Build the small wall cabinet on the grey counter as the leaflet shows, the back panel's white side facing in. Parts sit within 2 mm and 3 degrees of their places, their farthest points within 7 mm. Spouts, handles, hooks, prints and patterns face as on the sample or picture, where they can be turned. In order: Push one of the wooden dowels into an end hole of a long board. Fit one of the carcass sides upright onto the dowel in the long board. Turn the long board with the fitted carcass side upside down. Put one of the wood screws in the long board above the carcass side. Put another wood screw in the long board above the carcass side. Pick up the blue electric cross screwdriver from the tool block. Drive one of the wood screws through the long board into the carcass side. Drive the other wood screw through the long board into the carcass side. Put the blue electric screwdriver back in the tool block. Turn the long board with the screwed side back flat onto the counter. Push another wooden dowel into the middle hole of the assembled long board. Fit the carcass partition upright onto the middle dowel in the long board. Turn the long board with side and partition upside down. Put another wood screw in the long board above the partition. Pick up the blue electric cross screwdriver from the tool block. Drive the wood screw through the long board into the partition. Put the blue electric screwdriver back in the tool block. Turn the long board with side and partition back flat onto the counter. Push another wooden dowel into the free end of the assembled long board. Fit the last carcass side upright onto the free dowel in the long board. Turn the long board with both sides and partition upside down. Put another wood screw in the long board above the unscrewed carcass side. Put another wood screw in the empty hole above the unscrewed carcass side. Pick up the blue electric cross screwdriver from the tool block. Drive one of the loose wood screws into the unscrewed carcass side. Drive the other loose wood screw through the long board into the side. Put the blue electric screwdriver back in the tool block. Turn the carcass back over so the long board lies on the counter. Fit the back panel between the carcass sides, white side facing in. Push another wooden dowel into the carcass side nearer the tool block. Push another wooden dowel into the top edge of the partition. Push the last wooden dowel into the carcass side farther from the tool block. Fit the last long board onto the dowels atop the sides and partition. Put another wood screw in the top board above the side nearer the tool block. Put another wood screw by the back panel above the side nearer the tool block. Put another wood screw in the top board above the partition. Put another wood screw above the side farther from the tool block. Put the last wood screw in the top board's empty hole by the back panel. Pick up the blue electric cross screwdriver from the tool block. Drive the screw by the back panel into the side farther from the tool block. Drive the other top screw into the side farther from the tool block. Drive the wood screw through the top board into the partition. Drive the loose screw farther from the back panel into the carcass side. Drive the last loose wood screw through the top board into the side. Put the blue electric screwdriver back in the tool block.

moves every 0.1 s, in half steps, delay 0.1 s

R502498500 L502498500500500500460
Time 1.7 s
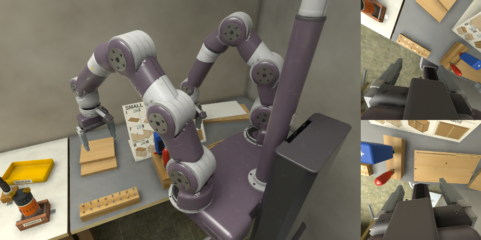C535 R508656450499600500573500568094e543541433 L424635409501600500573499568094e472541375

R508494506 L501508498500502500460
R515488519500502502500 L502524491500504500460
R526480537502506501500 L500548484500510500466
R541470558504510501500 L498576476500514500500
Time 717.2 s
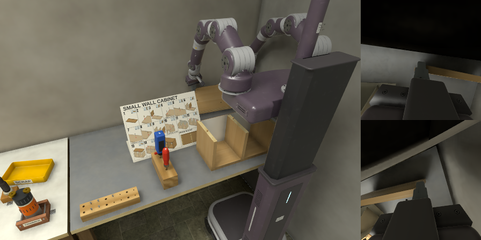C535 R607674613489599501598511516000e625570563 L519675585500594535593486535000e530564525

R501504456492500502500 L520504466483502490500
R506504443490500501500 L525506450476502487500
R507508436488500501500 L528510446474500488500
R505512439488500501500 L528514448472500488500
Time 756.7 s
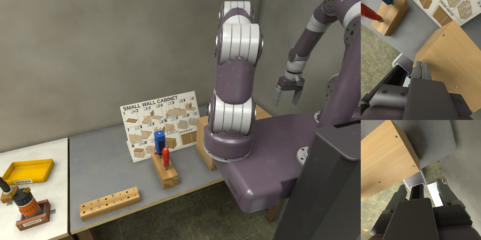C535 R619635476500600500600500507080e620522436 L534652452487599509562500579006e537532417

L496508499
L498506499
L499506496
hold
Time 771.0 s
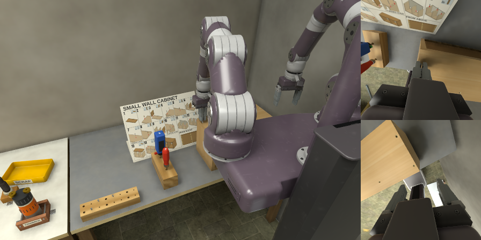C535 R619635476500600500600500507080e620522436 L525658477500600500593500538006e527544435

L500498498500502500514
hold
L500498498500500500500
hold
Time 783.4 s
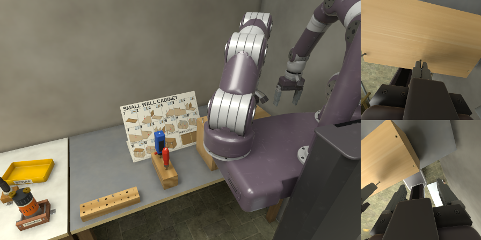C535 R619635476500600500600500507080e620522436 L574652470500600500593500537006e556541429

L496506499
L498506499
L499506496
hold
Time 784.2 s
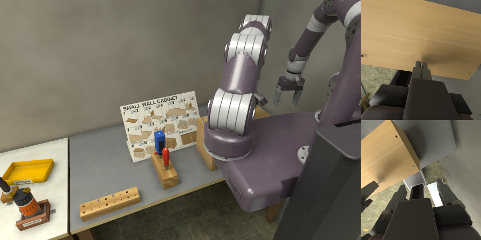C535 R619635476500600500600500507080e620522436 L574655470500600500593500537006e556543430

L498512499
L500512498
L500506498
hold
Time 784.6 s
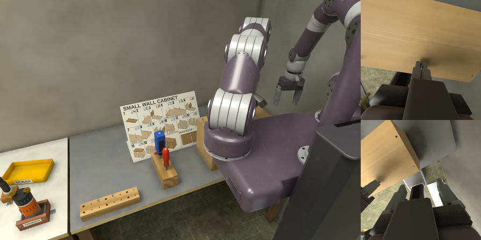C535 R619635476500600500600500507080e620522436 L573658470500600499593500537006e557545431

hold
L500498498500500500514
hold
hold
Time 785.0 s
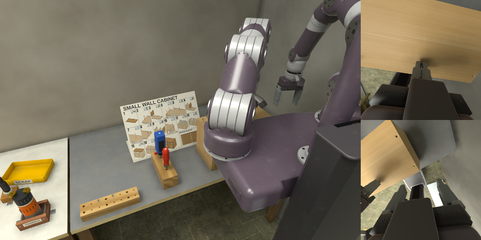C535 R619635476500600500600500507080e620522436 L573658470500600499593501537012e557545431

hold
hold
hold
L495490495
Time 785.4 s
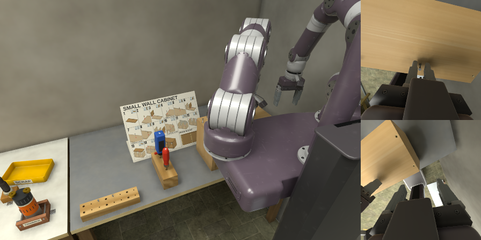C535 R619635476500600500600500507080e620522436 L574658470500600499593500537020e557545431

L490480492
L471472485
L448470474
L420474460
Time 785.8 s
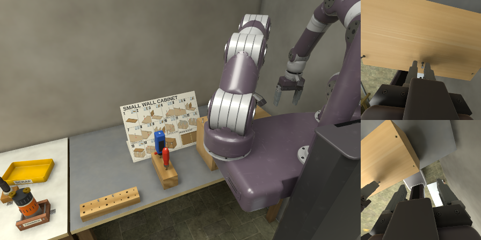C535 R620635476500600500600500507080e620522436 L571654469500600500593500537020e555541430

L397478450
L384482443
L380486440
L382488439
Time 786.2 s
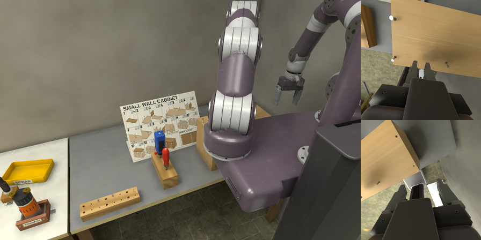C535 R619635476500600500600500507080e620522436 L550650460500600500593500537020e542531425

L382488441
L380488440
L380492440
L380496442
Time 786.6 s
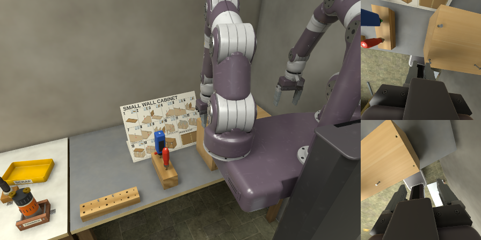C535 R619635476500600500600500507080e620522436 L524647448501600500593499537020e525525420

L378498442
L380500442499498502500
L380500440
L380498440
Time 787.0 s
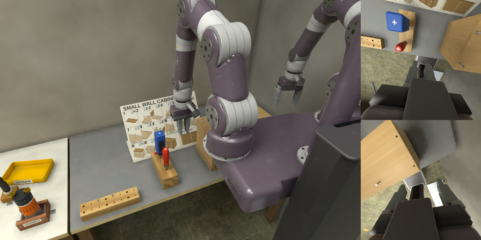C535 R619635476500600500600500507080e620522436 L498647436501600500593499538020e508524413

L380498440
L382504441
L384512443
L389528445
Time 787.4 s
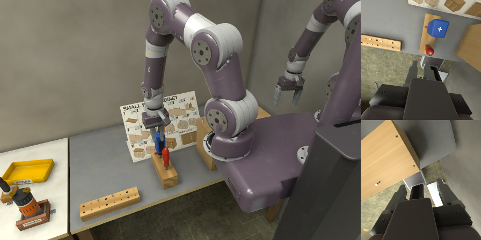C535 R619635476500600500600500507080e620522436 L472647424501600501592499538020e491526404

L392544447
L399562451
L403576452
L406582454
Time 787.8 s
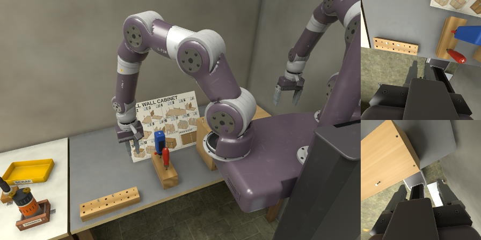C535 R619635476500600500600500507080e620522436 L449656414501600500592499538020e475537397

L406582454
L408584453
L410582455
L415576457
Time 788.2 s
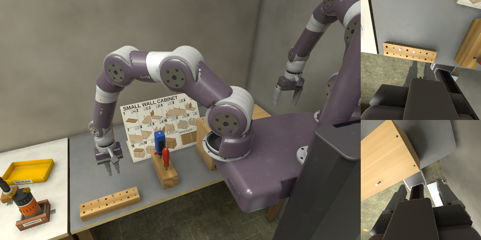C535 R619635476500600500600500507080e620522436 L428675404501600500592499538020e461557391

L427566463
L448550472499498504500
L466530482
L483512492
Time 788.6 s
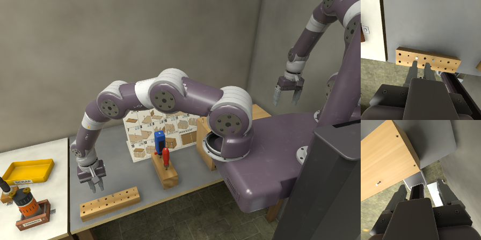C535 R619635476500600500600500507080e620522436 L411690397501600500592499539020e455580385

L495504497500500502500
hold
hold
hold
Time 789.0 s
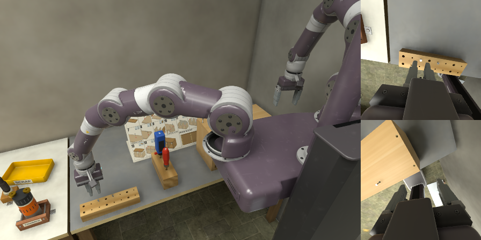C535 R619635476500600500600500507080e620522436 L410691396500600500592500539020e455582384

hold
L504496499
hold
L504496501
hold
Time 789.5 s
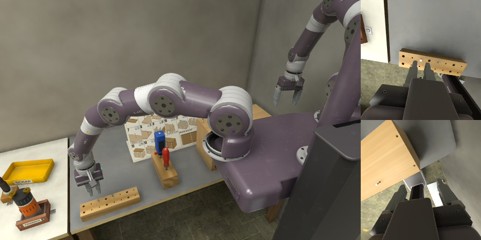C535 R619635476500600500600500507080e620522436 L410691396500600500592500539020e455581384

hold
hold
L503510497
L503522497
L503532497
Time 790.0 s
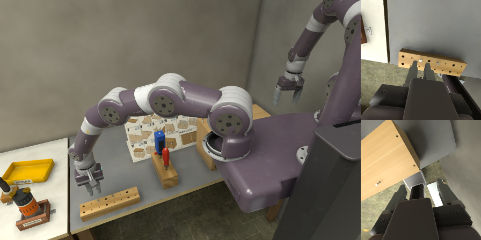C535 R619635476500600500600500507080e620522436 L410692396500600500592500539020e455582384

L504536499
L504536499
L504530499
L501520498
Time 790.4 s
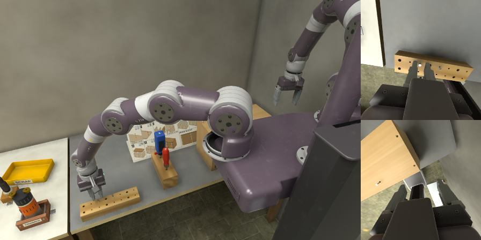C535 R619635476500600500600500507080e620522436 L411700396500600500592500539020e456591384

L501512498
hold
L502500500
hold
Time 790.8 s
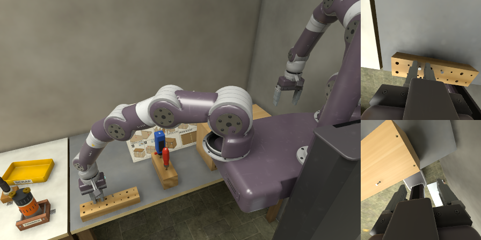C535 R619635476500600500600500507080e620522436 L411704396500600500592500539020e457595384

hold
L502496500500500500480
hold
hold
hold
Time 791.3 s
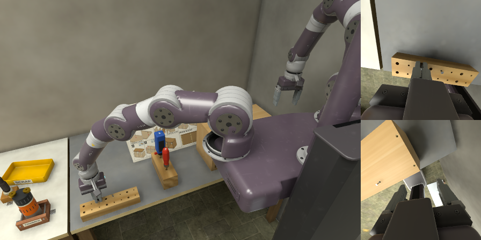C535 R619635476500600500600500507080e620522436 L411704396500600500592500539006e457595384

hold
hold
L501494498
L501488498
L502478500
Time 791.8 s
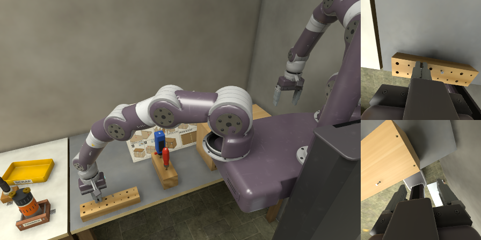C535 R619635476500600500600500507080e620522436 L411704396500600500592500539006e457595384

L502470500
L504466499
L504462499
L506454500
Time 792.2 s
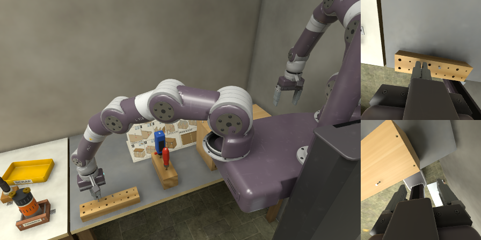C535 R619635476500600500600500507080e620522436 L411697396500600500592500539006e456589384

L511448501
L529440509
L552436518
L577434526
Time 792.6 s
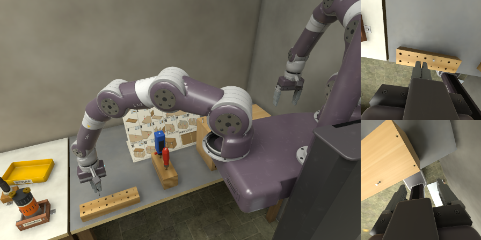C535 R619635476500600500600500507080e620522436 L415686398499600500592501539006e456576385

L593436532
L602436538
L607438539
L609438541501496498500
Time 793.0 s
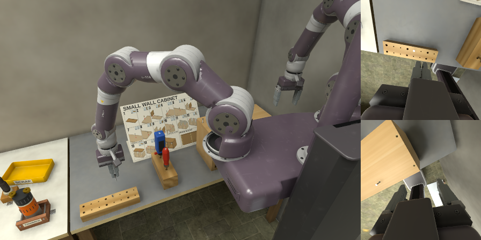C535 R619635476500600500600500507080e620522436 L437671406499600500592501539006e466550393

L607440541501492498500
L608440543501488498500
L605440541501486498500
L608440543500484498500
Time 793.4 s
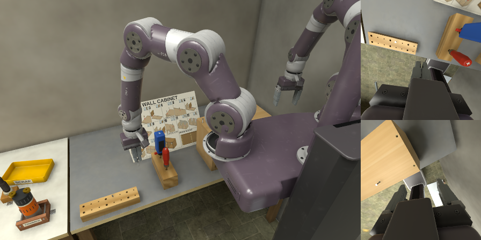C535 R619635476500600500600500507080e620522436 L457659414499600500589501545006e477538399

L610440542499484496500
L608440545501484498500
L608444545501482498500
L607456547501482496500
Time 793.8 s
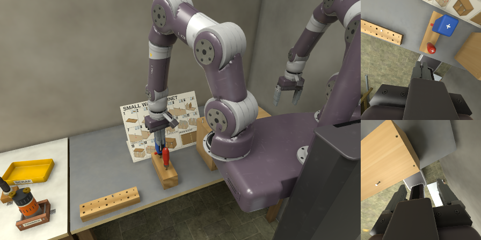C535 R619635476500600500600500507080e620522436 L480646423498600500583501556006e495525404

L608464553501484496500
L608476559501486498500
L611486563501488498500
L611492565501490498500
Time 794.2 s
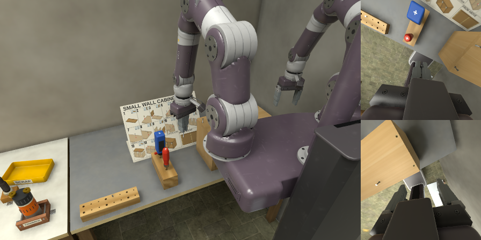C535 R619635476500600500600500507080e620522436 L504640435498600500576501565006e512518408

L613492564501492498500
L611492565
L609494563
L602494559
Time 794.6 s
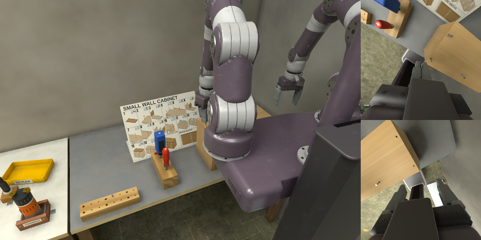C535 R619635476500600500600500507080e620522436 L528638448498600500573501568006e527519414

L591494551
L565496537
L541498525
L522498513
